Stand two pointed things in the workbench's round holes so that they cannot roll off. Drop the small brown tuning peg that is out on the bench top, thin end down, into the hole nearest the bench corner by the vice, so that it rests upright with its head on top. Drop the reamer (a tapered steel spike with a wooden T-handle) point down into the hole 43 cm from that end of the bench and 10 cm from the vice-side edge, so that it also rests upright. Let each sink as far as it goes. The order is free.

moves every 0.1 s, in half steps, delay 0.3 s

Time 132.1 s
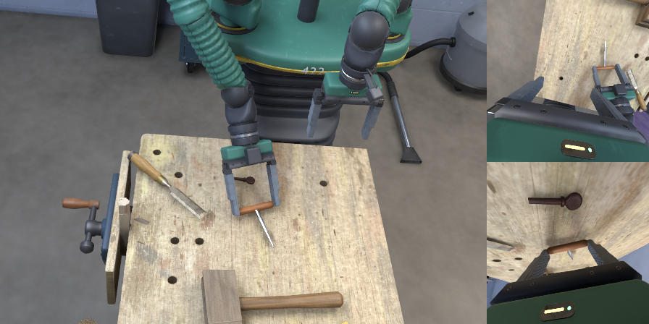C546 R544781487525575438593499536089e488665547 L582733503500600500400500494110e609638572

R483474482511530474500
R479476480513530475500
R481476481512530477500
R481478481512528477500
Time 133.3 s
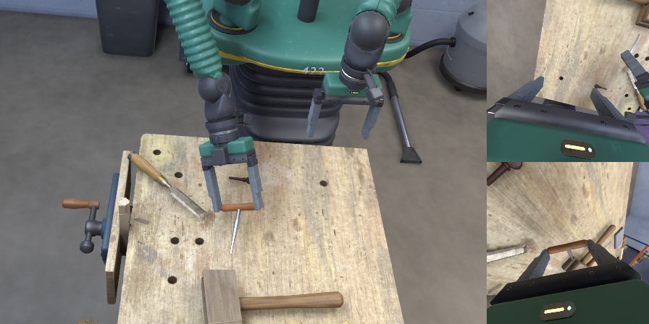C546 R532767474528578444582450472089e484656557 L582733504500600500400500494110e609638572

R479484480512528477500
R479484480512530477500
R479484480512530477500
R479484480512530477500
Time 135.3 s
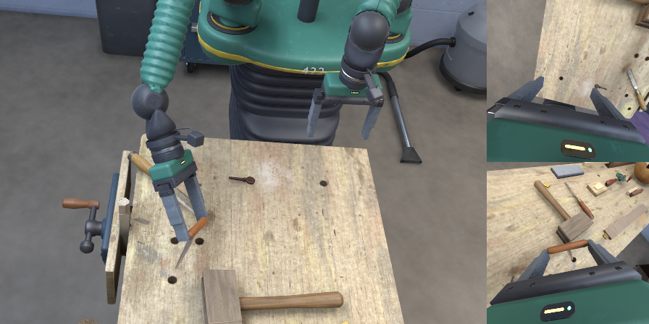C546 R508757450539575446460461417089e499658547 L582733503500600500400500494110e609638572

R480492478512528477500
R480496478513528475500
R480500478512528477500
R487502486510524481500
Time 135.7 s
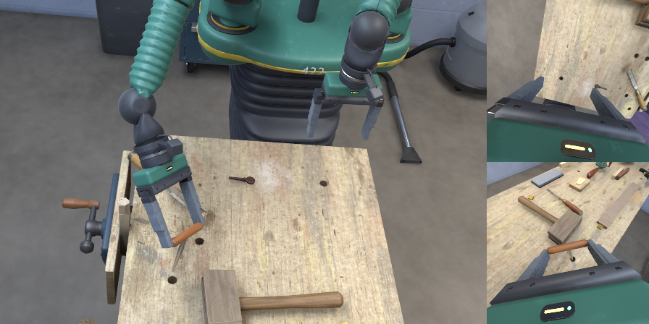C546 R503756445540573445437478425089e498662544 L582733504500600500400500494110e609638572

R494502494506518485500
R500500500502512492500
hold
R503494504500500500500
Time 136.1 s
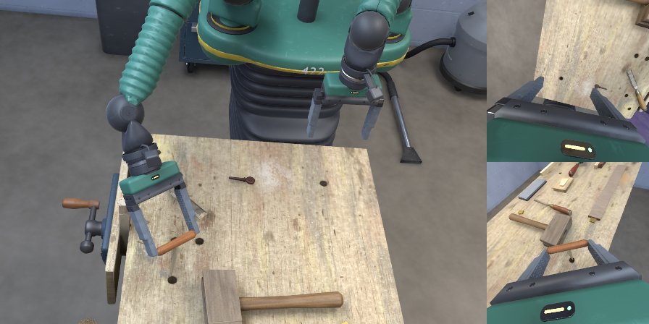C546 R499757440541572444422496438089e497667541 L582733503500600500400500494110e609638573

hold
hold
R504504502
R504512502
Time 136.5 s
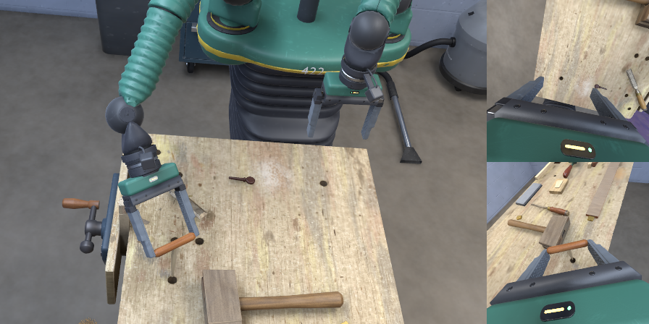C546 R499757440541571443419500442089e497667541 L582733504500600500400500494110e609638573

R504522502
R501530503
R501544503500500500500
R501556503
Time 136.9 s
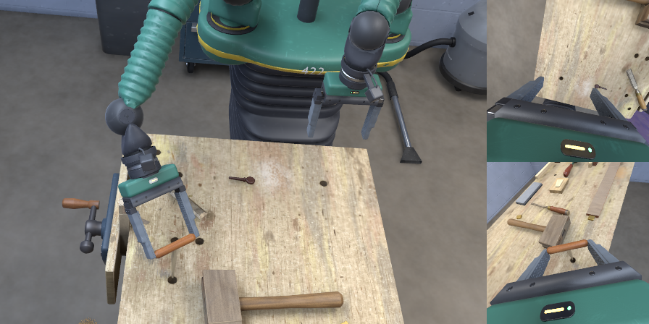C546 R499759440541571443419500441089e497668540 L582733504500600500400500494110e609638572

R502564501
R501566503
R501556503
R503542504
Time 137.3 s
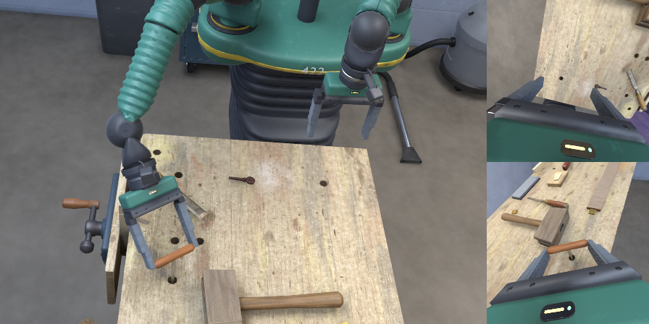C546 R499768440542571443419500441089e495674538 L582733504500600500400500494110e609638573

R503528504
R501516503
R501504503
hold
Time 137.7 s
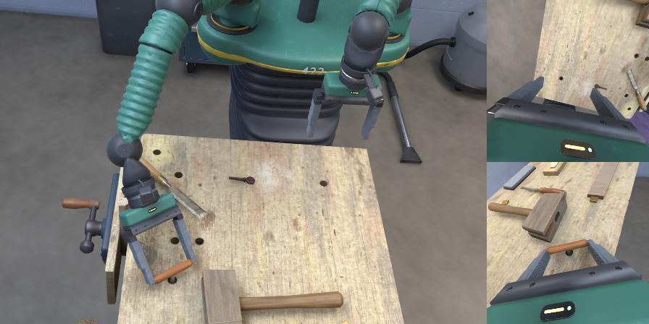C546 R499781440542571443419500441089e492682536 L582733503500600500400500494110e609638573

hold
hold
hold
hold
R503494504
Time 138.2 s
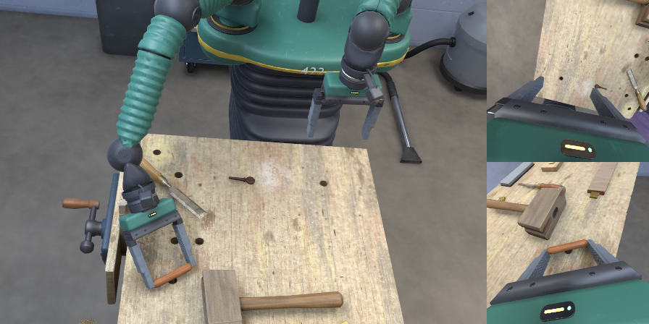C546 R499784440541571443419500441089e492684535 L582733503500600500400500494110e609638573

hold
hold
hold
R504496502500500500510
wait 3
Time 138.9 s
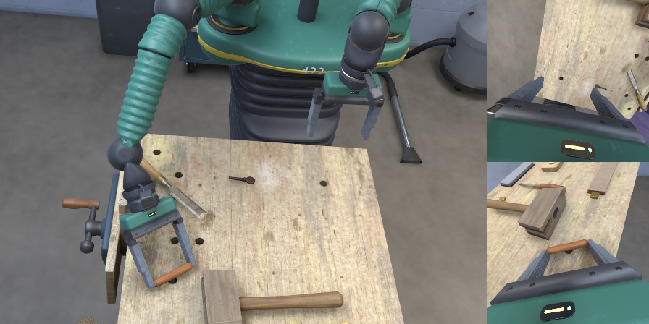C546 R499783440541571443419500441089e492684536 L582733503500600500400500494110e609638573

R501496503
hold
hold
hold
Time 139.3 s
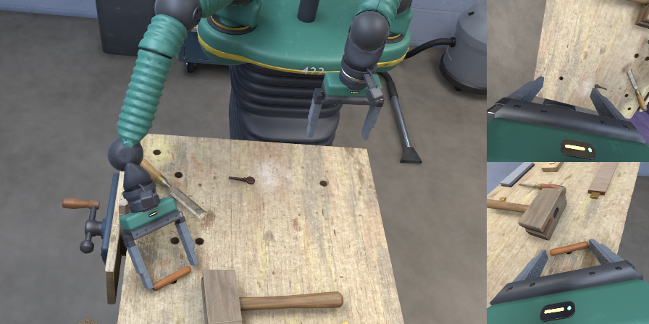C546 R499783440541571443419500441099e492684535 L582733503500600500400500494110e609638573

hold
hold
hold
hold
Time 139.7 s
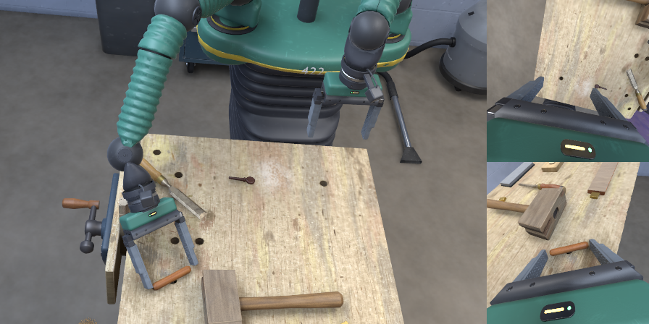C546 R499783440541571443419500441099e492684535 L582733503500600500400500494110e609638572

hold
hold
hold
hold
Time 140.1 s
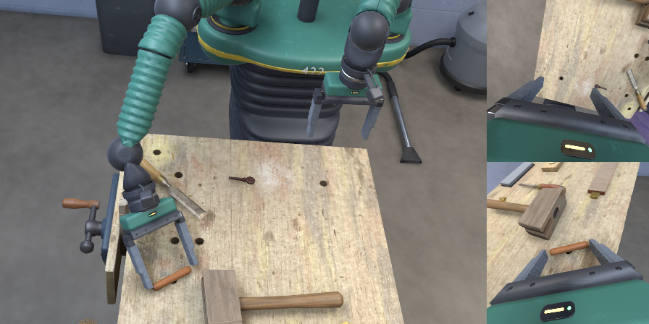C546 R499783440541571443419500441099e492684535 L582733503500600500400500494110e609638572

R502486505 L511496501
R503474511 L522496498
R513460523 L540498494
R521450536501500503500 L553498490
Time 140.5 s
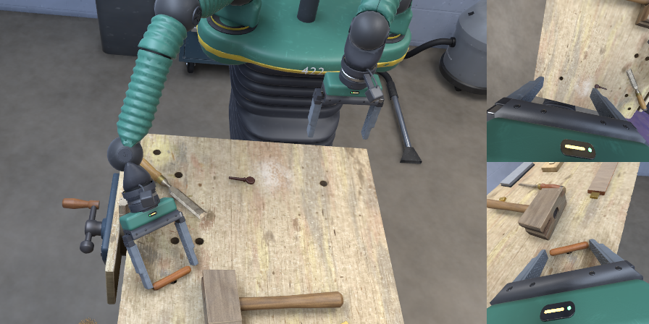C546 R499783440541571443419500441099e492684535 L582733503500600500400500493110e609638572

R529452547503496506500 L560496489
R531464553508490511500 L558496490
R521480536506492510500e506468514 L537498495
Re474496515 L514498499
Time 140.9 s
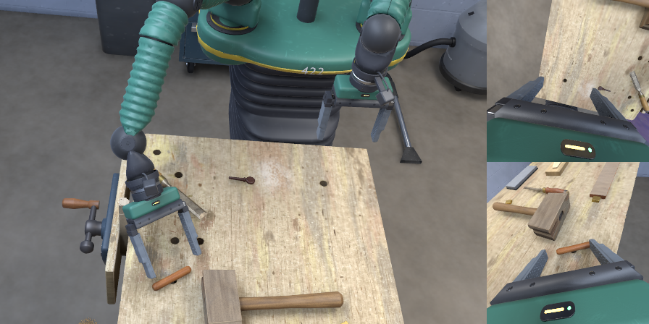C546 R501777444541571443419500442099e492675539 L589733502500600500400500494110e612638572

Re455512517
Re452518517
R501496503e457518518
Re460520515
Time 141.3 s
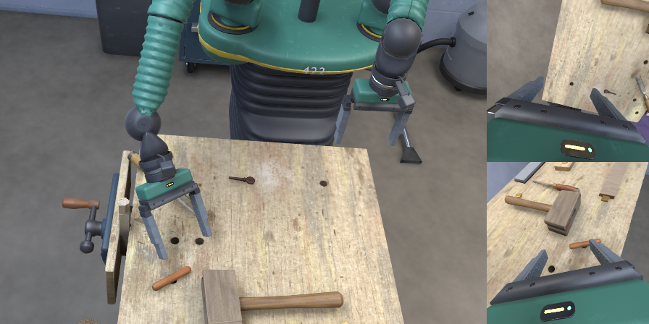C546 R505772451539575447421497438099e492667543 L597733500500600500400500494110e614637572

Re463520514
Re466522513
R503496506501498503460e474516511 L506498501
R515490526505492512460 L524498497
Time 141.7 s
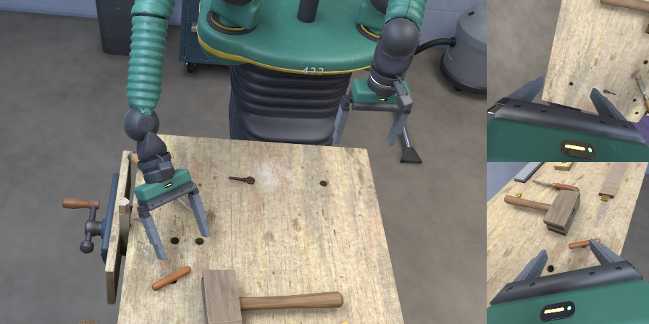C546 R505772451539575447421497438099e483670547 L596733500500600500400500494110e614638572

R528482549511484522460 L546498491
R538480561514480528462 L556498489
R540482565515478531500 L555496491
R537486566517478532500 L540496494
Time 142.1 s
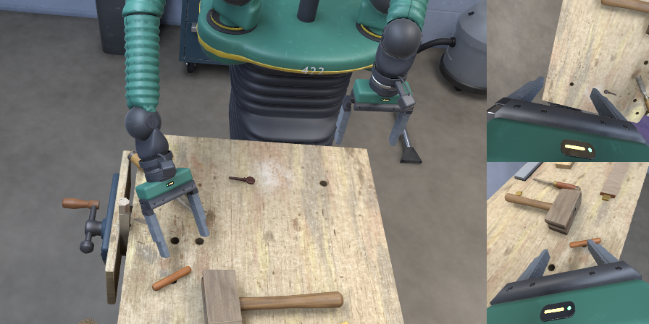C546 R506772453538577449423496436082e479671550 L598733500500600500400500493110e615637572

R535488566517480532500 L522498498
R533490565517480532500 L509498500
R533490565517480532500
R536492565517478532500
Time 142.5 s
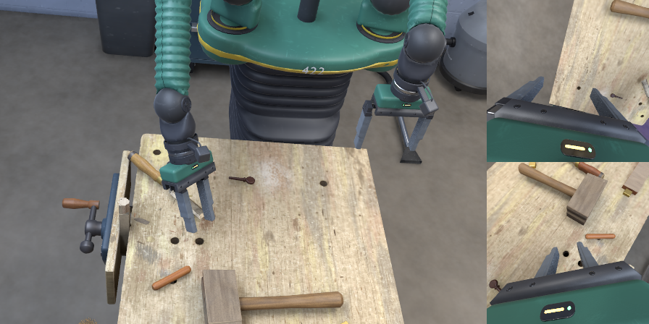C546 R513769465527589462435488425044e494657550 L608733497500600500400500494110e618638571

R536492565515478531500
R536494565515480531500
R536496565517480532500e573486512
R536498565517480532500
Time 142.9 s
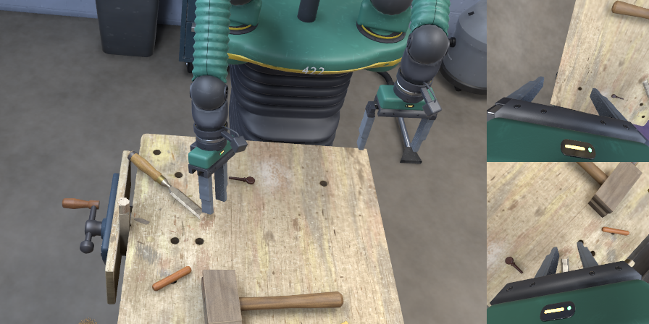C546 R520768478511596475450484415044e512648552 L609733497500600500400500494110e618638570

R532498563517480532500
R532500563517480532500
R534502564515480531500
R535506562515480531500
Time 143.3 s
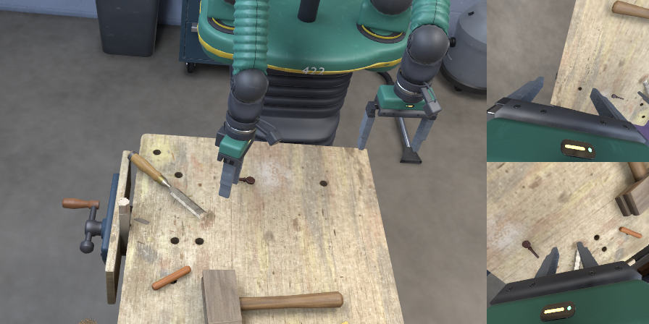C546 R527768491492599486467484407044e527644555 L609733497500600500400500494110e618638570

R531510560515480531500
R528516554516480529500
R524520545516480529500
R512518529514484525500
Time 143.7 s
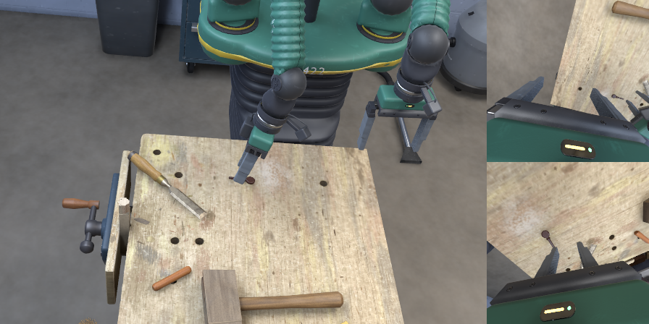C546 R534769503472596494484489402044e541644558 L609733497500600500400500494110e618638570

R503514515510488519500e524528481
R499508506e507518483
R498502504501498503500e500508491
hold
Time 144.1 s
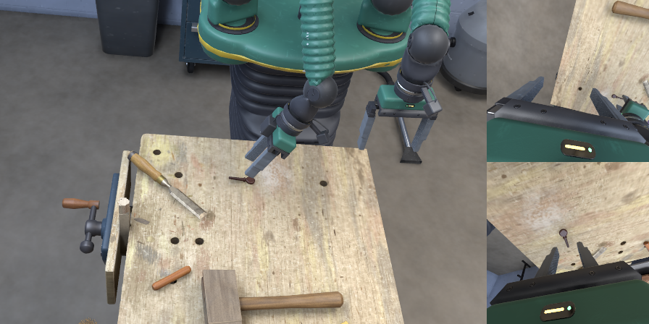C546 R539773512454589499499498400044e553649557 L609733497500600500400500494110e618638570

hold
hold
hold
hold
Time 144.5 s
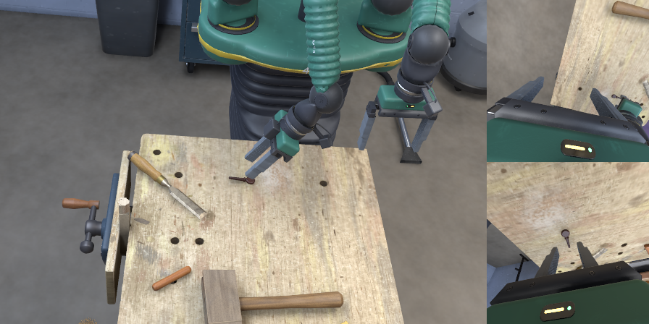C546 R539774513450586499502500400044e553651555 L609733497500600500400500494110e618638570

R497500501
L497496501
hold
hold
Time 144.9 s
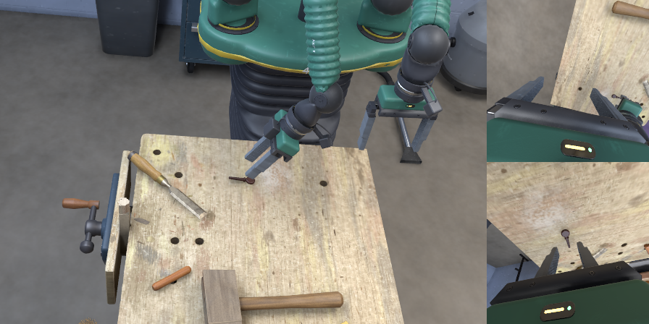C546 R539774513450586499502500400044e553651555 L609733497500600500400500494110e618638570

hold
hold
hold
hold
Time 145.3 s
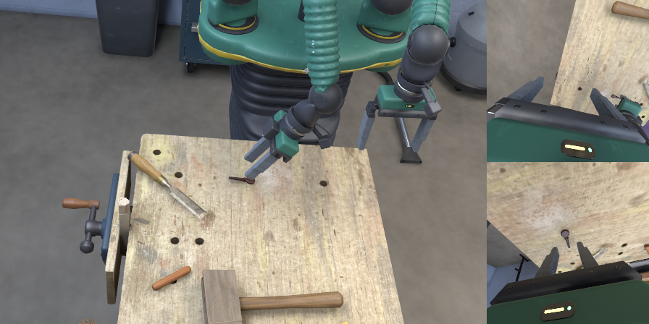C546 R539774513450587499502500400044e553651555 L609733497500600500400500494110e618638570

hold
hold
hold
hold
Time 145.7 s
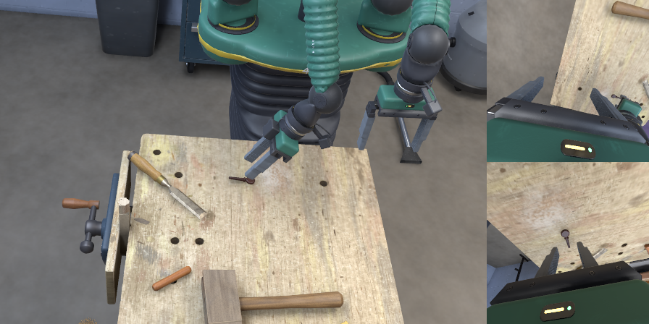C546 R539774513450587499502500400044e553651555 L609733497500600500400500494110e618638570

R499510502
R499522502
R499532502
R502534501
